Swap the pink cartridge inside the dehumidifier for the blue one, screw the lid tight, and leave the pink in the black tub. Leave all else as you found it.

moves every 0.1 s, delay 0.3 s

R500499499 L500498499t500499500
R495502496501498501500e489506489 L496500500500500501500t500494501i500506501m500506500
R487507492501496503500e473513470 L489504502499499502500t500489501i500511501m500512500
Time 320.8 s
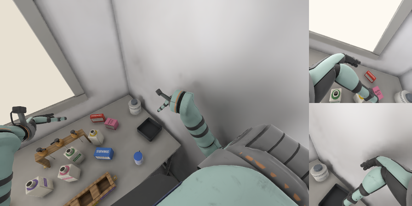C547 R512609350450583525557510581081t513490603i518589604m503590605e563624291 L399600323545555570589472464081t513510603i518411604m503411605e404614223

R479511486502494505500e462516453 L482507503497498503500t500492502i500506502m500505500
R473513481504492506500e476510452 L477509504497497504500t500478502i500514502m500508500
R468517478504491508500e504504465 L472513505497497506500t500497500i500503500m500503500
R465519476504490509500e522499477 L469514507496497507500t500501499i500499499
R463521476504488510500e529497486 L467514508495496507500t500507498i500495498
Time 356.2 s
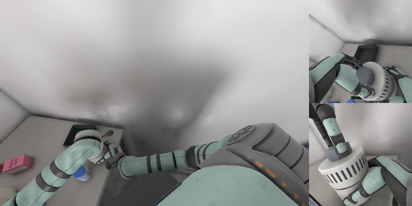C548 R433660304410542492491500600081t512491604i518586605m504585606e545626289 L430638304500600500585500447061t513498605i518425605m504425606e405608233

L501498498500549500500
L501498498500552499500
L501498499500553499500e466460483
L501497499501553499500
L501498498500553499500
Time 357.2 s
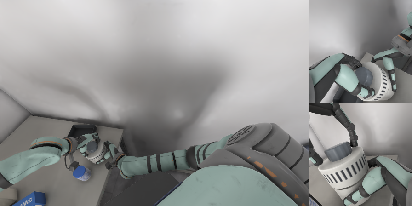C548 R433660304410542492491500600081t512491604i518586605m504585606e546626289 L431639303499600499455498411061t513498604i518424605m503424605e378576226

Rt501545500i500475503m499478499 L501497499500552498500
L501498499500552499500
L501498499500552500500
L500499499500552500500
L500499499500553501500
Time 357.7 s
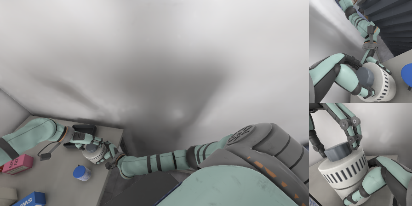C548 R433660304410542492491500600081t512491604i518586605m504585606e546626289 L430639303500600500401500487061t513498604i518424605m503424605e383574238

L500498500500553501500
L500498500500552501500
L499499500500552502500
L499499499500552502500
L499499500501552501500
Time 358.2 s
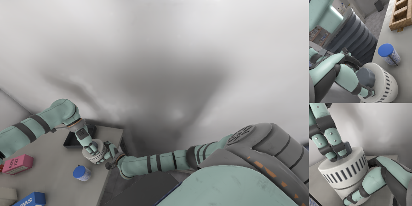C548 R433660304410542492491500600081t513491604i518586605m504585606e546626288 L430639303501600500435501576061t513498604i518424605m503424605e397574256

L499499500501537501500
L500498500500515502500
hold
L500499499
hold
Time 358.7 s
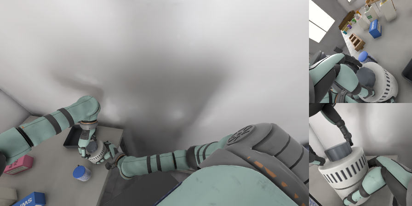C548 R433660304410542492491500600081t513491604i518586605m504585606e545626288 L429639303501600500519500598061t513498604i518424605m503424605e406573264

hold
hold
L500499499
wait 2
Lt500499500i500502500m500501500
Lt500495500i500506500m500505500
hold
Lt500495500i500505500m500505500
Lt500495500i500505500m500505500
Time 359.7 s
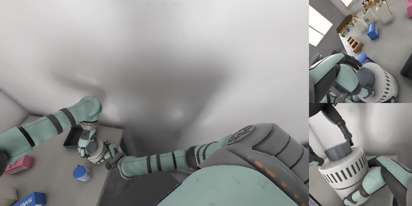C548 R433660304410542492491500600081t513491604i518586605m504585606e545626288 L429639303500600500521500598060t513497604i518425605m503424605e407573264

Li500505500m500505500
Lt500501500i500505500m500505500
Rt500545499 Lt500501500i500505500m500505500
Li500505500m500505500
Li500505500m500505500
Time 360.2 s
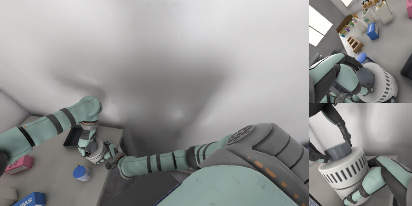C548 R433660304410542492491500600081t513491604i518586605m504585606e545626288 L429639303500600500521500598046t513492605i518434605m504432605e407573264

Li500499500m500505500
Lt500494500i500503500m500501500
Lt501485499i500508499m500503499
Lt501478497i499513497m500506498
Lt501479497i499513497
L501499498500485500500t501478496i499515496m500509497
L501498498500463500500
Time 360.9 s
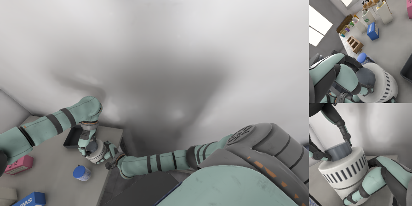C548 R433660304410542492491500600081t513491604i518586605m504585606e545626288 L429639303500600500521500598042t513492605i518438606m503437606e407573264

L501498498500451500500
L501498498500448500500t502478496
L500498498500448500500
L500498499500448500500e472503474
Rt499545499m500478499 L501498499501448500500
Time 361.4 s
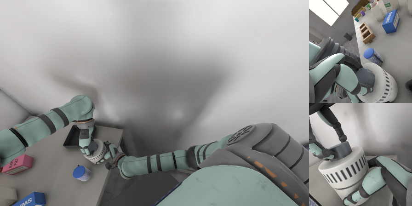C548 R433660304410542492491500600081t512491604i518586605m504585606e545626288 L429639303500600500475500597040t512490604i518439605m503438605e403573262

L501498499501448500500
L500498499500448499500e473501463
L500499500500448499500
L500499500501448500500
L500499499501448501500t504478496m501509498
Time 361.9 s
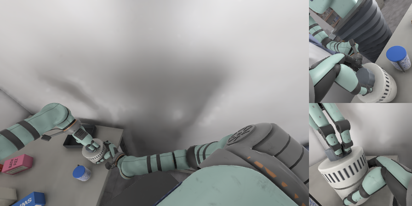C548 R433660304410542492491500600081t512491604i518586605m504585606e546626288 L430638302499600500405499532040t511490604i518439605m503438605e389574247

L499499499500450501500
L500499499500453500500
L501499498500454500500e497514482
L501499498500451500500
L500499499501448501500
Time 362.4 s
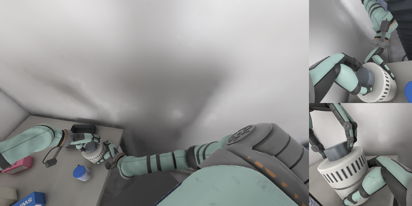C548 R432660304410542492491500600081t512491604i518586605m504585606e545626289 L430638303499600499421499439040t512490604i518438605m503437605e378570231

L499499500501447501500
L500499500500447501500
L500499500500447502500
L500499500500447502500
L500498499499447501500
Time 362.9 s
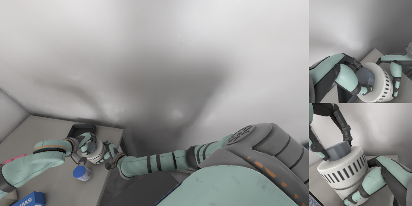C548 R433660304410542492491500600081t512491603i518586605m504585606e546626289 L430638304501600499502499400040t512490604i518438605m503437605e381584225

L501497499499458501500
L502494499500479502500
L501493499
L500495499
hold
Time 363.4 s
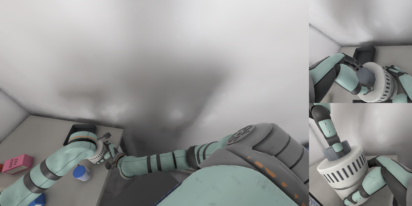C548 R433660304410542492491500600081t512491604i518586605m504585607e545626289 L429638304502600500582499443040t514490604i518438605m503438605e400603234

hold
hold
Rt501545499i499476503 L501498499t500478497
L501494499500502500500
L501485499500507500500
L496477497500512500500
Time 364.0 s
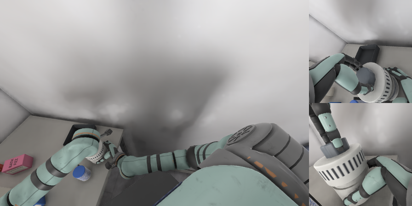C548 R433660304410542492491500600081t512491604i518586605m504585607e545626289 L429636304500600500584500446040t514490604i518438605m503438605e402605235

L486474494500516500500e472477490
L473478490500514500500e466474479
L461487485500509500500
L454497482500505500500
L452502481
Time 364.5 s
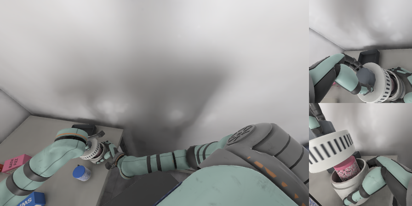C548 R433660304410542492491500600081t512491604i517586605m504585606e545626288 L425627302500600500572500431040t513491605i518439605m503438605e394599232

L453507482
L456514483
L464521486
L477529491
L489533495
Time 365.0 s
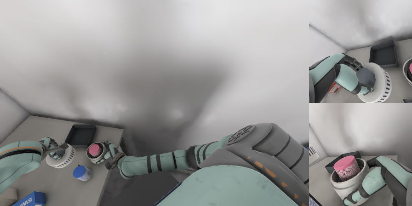C548 R433660304410542492491500600081t512491604i517586605m504585606e546626289 L400628293500600500568500426040t513491605i518439605m503438605e381589212

L497532498
L501527500t500477496e506510500
L502522500
L501517500
L501512499
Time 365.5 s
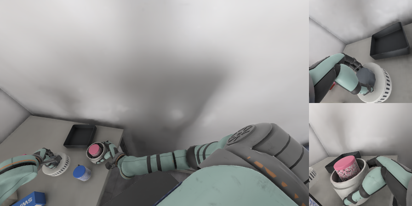C548 R433660304410542492491500600081t512491604i517586605m504585606e546626289 L390645289500600500568500427040t513491605i518439605m503438605e381592202

L501507499
hold
Rt499545499 L501499500
hold
hold
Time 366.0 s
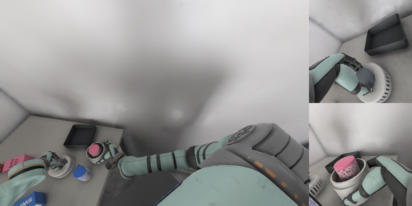C548 R433660304410542492491500600081t512491604i517586605m504585606e545626289 L390653289500600500568500427040t512491605i518439605m503438605e383595202

Lt501487499i500508499m500505499
Lt500499500i500501500m500501500
Lt500501500i500499500m500499500
Lt500501500i500498500m500498500
Lt500501500i500498500m500497500
Lt500502500i500497500m500497500
Lt500507500i500490500m500490500
Lt501510500i500486500m500486500
Lt501506500
Lt501502500
L501494499t500499500
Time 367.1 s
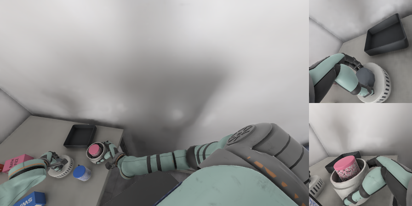C548 R433660304410542492491500600081t512491604i517586605m504585606e545626289 L390653289500600500568500427054t512497605i518431606m503430606e384595202

L501485499
L504477501501499499500t500499500
L512474503504498496500
L519478505507497493500
L526487506510497491500
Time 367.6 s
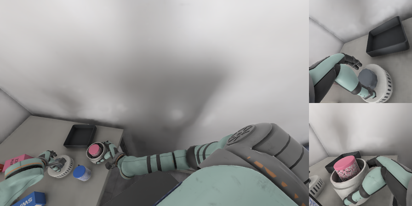C548 R433660304410542492491500600081t512491604i517586605m504585606e546626289 L391649289500600500568500427067t513501605i518422605m503421606e383594202

L531493507512496490500e507512497
L533496508513495489500
L533497508513495488500
Ri501477503 L533496508513495488500
L531496508513496489500
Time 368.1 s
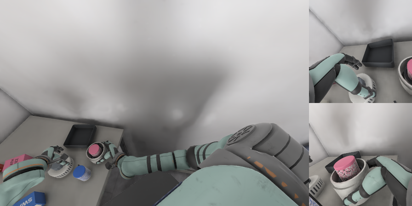C548 R433660304410542492491500600081t512491604i517586605m504585606e546626289 L404641293515597518573501432066t513500605i518422605m503421606e384596201

L529497508512496490500
L528498507511496491500e517517498
L525499506509497492500
L520504506507498494500
L512512506504499497500
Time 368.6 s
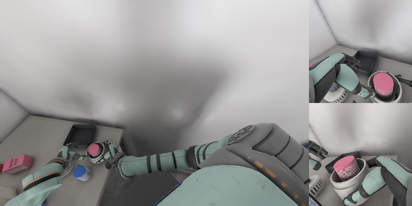C548 R433660304410542492491500600081t512491604i518586605m504585606e545626289 L421639299531585542579501439066t513500605i518422605m503421606e393607199

L507516505
L505513504
L503507502
L501502500
hold
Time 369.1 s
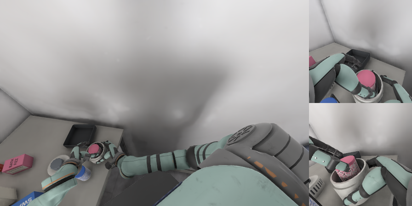C548 R433660304410542492491500600081t512491604i518586605m504585606e545626289 L429645303536579549580500441066t513500605i518422605m503421606e401614199

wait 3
L501498500
hold
hold
Lt500499500i500502500m500502500
Lt500497500i500505500m500505500
Lt500497500
Lt500497500i500505500m500505500
Lt500497500i500505500m500505500
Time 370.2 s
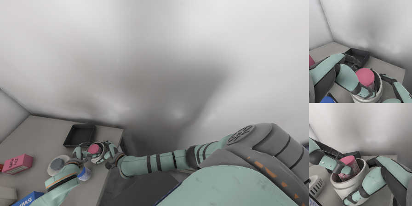C548 R433660304410542492491500600081t512491604i518586605m504585606e545626289 L429646303536579549580500441066t513500605i518422605m503421606e402615199

Lt500497500i500505500m500505500
Lt500497500i500505500m500505500
Lt500497500i500505500m500505500
Lt500497500i500505500m500506500
Lt500497500i500505500m500506500
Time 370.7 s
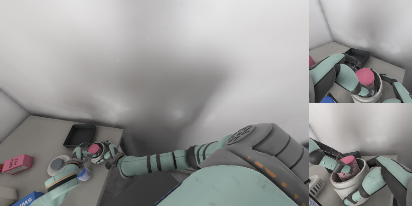C548 R433660304410542492491500600081t512491604i518586605m504585606e545626289 L429646303536579549580500441054t513496605i518430605m503429606e402615199

Lt500496500i499500500m500506500
L501499500t500500499i500499500m500501500
Lt500495500i500504500m500502499
Lt500489499i500509499m500504498
Lt501483499i500512498m500507498
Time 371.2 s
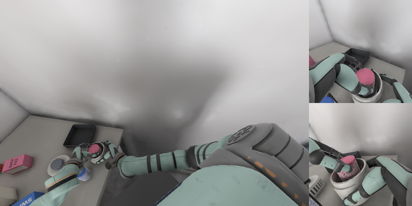C548 R433660304410542492491500600081t512491604i518586605m504585606e545626289 L429646303536579549580500441045t513492605i518435606m503436606e402614199

Lt501484498
Lt501482498i499512498m501508499
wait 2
L501489499
L501479499e495496502
L501470500e493494505
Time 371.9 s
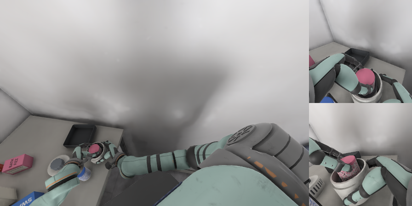C548 R433660304410542492491500600081t512491604i518586605m504585606e545626289 L429646303536579549580500441042t513491605i518437606m504437606e402615199

L500463500500499499500e493494508
L494460505500497500500e493494513
L486462511500495500500e493493518
L474480520500492500500e495494519
L465500527500489500500e498497519
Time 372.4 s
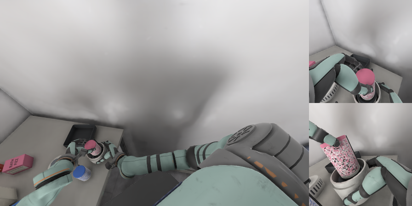C548 R433660304410542492491500600081t512491604i518586605m504585606e545626289 L428632304536579550581500442042t512491605i517437606m504437606e399613202

L462509529501488500500e500498519
L463510528501488500500e501497519
Rt500545499i499478503 L468509524500490501500
L473508520500492501500
L480506515501493500500
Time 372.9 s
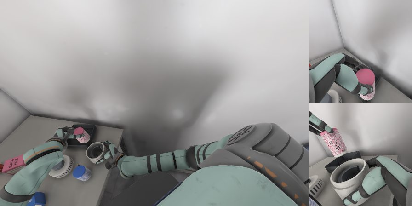C548 R433660304410542492491500600081t512491604i518586605m504585606e545626289 L411628317527579556590499457042t512491605i517437606m504437606e397610212

L486503510501495500500
L493501505500497501500
hold
hold
Lt503482498m500507498
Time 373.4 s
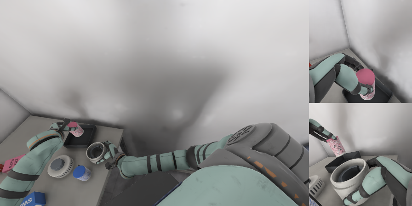C548 R433660304410542492491500600081t512491604i517586605m504585606e545626289 L399632326520578559595499469042t512491605i517437606m504437606e398609219

hold
hold
L501508500
L501517500499500500500
L501519500e502501501
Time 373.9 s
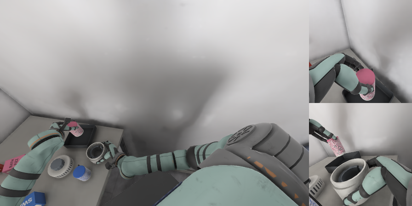C548 R433660304410542492491500600081t512491604i517586605m504585606e545626289 L399632326519579559595500469042t514491605i517437606m503437606e399609220

L501519501499500500500t500482498e501501502
L501518500498500500500
L500514500
L501509500
L501507500
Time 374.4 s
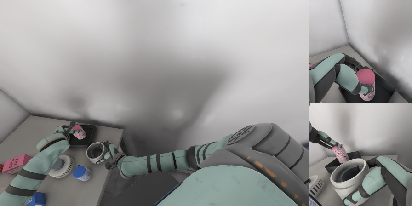C548 R433660304410542492491500600081t512491604i517586605m504585606e545626289 L399642326519580557595499469042t514491605i517437606m503437606e400610220

hold
hold
L501499499
hold
Lt500486499i500508499m500505499
Lt500495500i500503500m500502500
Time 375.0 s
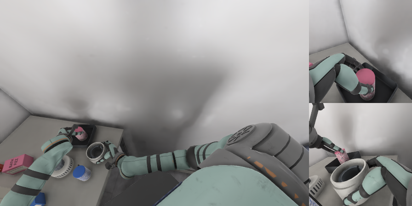C548 R433660304410542492491500600081t512491604i517586605m504585606e545626289 L399647327519580557595499469042t514491605i517437606m503437606e401611221

Lt500501500i500499500m500499500
Lt500501500i500499500m500499500
Lt500501500i500498500m500498500
Lt500502500i500497500m500497500
Lt500505500i500493500m500493500
Lt500510500i500487500m500487500
Lt499507500m500488500
Lt499503499m500492499
L500497499t499498499
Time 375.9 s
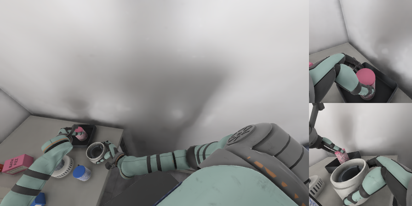C548 R433660304410542492491500600081t512491604i517586605m504585606e545626289 L399647327519580556595499469050t514495605i518433606m503433606e401611221

L500489498t500498500
L501481496t500499500
L504476489500499501500
L508476480500497501500e498502487
L513484469500496500500e502507478
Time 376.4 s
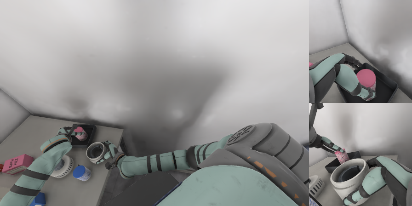C548 R433660304410542492491500600081t512491604i517586605m504585606e546626289 L398645326519580556595499469066t513500604i518422606m503422605e401611220

L518493460501495500500e510513469
L520497455501494500500e515516465
L521499454501493500500e518515465
L521499455501493500500e520514465
L521499455500493500500e521511464
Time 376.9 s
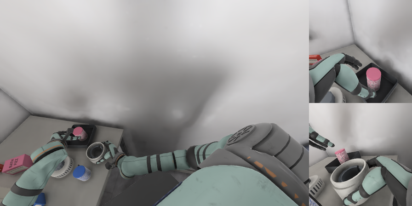C548 R433660304410542492491500600081t512491604i517586605m504585606e546626289 L404636313515580558597500475066t513500604i518422606m503421605e402614210

L520500457500494500500e521508465
Rt499545499 L519499460501494500500e520506466
L517499465500495500500e518503471
L514499471500496500500e515501475
L511499479500497500500e512500481
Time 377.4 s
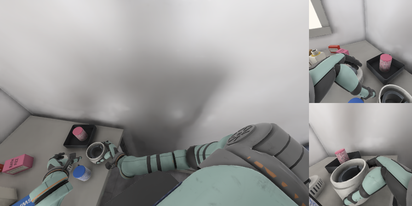C548 R433660304410542492491500600081t512491604i517586605m504585606e545626289 L414636289508579561599500487066t513500604i518422606m503421605e412620190

L508499485500498500500e508500487
L504499492
hold
L501499500
hold
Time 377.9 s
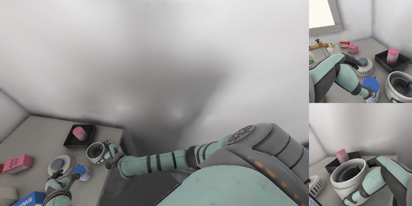C548 R433660304410542492491500600081t512492604i517586605m504585606e545626289 L420636275504579562600500494066t513500604i518422606m503421605e420621178

L501500500
L501508504
L502517509
L502520510
L501519509e498501507
L501515507e500501505
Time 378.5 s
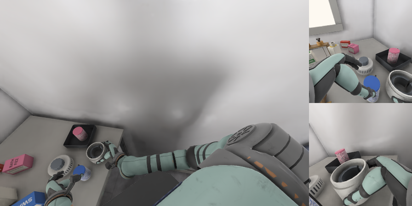C548 R433660304410542492491500600081t512492604i517586605m504585606e545626289 L421638275503579561600500494066t513500604i518422606m503421605e420621178

L501510504e503502502
L501504501
hold
hold
Lt500495500i500503499m500505500
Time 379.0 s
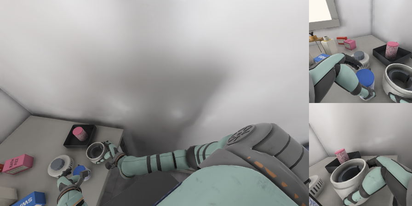C548 R433660304410542492491500600081t512492604i517586605m504585606e545626289 L421648279503579562600500494066t513500604i518422606m503421605e420622181

hold
Lt500495500i500504500m500505500
Lt500495500i500506500m500505500
Lt500495500i500506500m500505500
Lt500495500i500505500m500505500
Lt500495500i500505500m500505500
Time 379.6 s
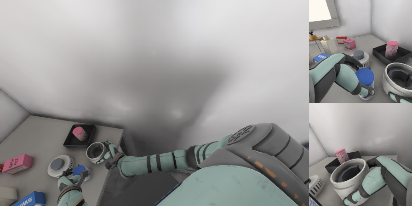C548 R433660304410542492491500600081t512492604i517586605m504585606e545626289 L421648279504579561600500494058t513496604i518425605m503426605e420622181

Lt500496500i500505500m500505500
Lt500496500i500505500m500505500
Lt500498500i500501500m500501500
Lt500491499i500504499m500501499
Lt501484498i500508499m500503499
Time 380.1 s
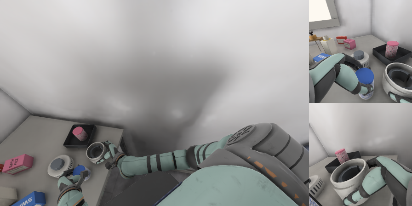C548 R433660304410542492491500600081t512492604i517586605m504585606e545626289 L421648279504579561600500494045t513490605i518433605m503433605e420622181

Lt501483498i500510499m500505499
Lt501483497i500511499m500507499
hold
Li499511498
hold
L501494500
L500487500500502500500
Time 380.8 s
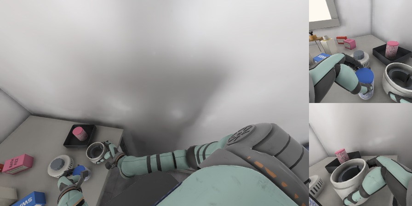C548 R433660304410542492491500600081t512492604i517586605m504585606e545626289 L421648279504579561600500494042t513488604i518434605m503433605e420622181

L500479500500506500500
L500472500500511500500e481491499
L501469505500514500500e474488504
L504468512500516500500e473489512
L506470521500518500500
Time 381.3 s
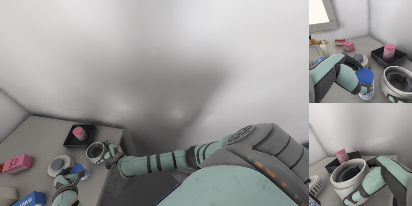C548 R433660304410542492491500600081t512492604i517586605m504585606e545626289 L421641280508579561599500488042t513489604i518434605m503434605e419622181

L509475529500519500500
L510480533501518500500
L510484532501518500500e476486532
L509491528500517500500e478484527
Rt498545499i501478503 L507499522500514500500e484487518
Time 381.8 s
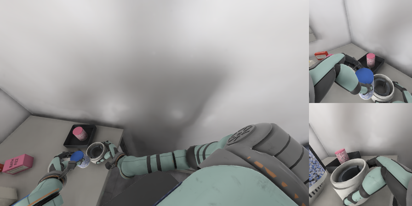C548 R433660304410542492491500600081t512491604i517586605m504585607e545626289 L425627290527579555590500457042t513489604i518434605m503434605e405616190

L505505515501511500500e489490510
L503509509501508500500
L502507505500505500500
hold
hold
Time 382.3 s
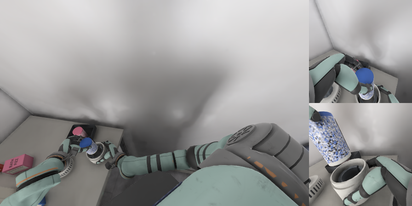C548 R433660304410542492491500600081t512492604i518586605m504585606e545626289 L429626302540579547576500434042t513489604i518434605m503434605e396609202

hold
L501504501500503500500
L501510501499506501500
L500514501499507502500
L501517501500506501500
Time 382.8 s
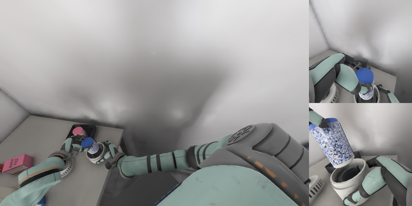C548 R433660304410542492491500600081t512492604i518586605m504585606e545626289 L429628303542579545573500432042t513489604i518434605m503434605e395608202

L501515500500504500500
L501511499
L501505499500496500500
L501501499500490500500
L502500499500487500500e519516500
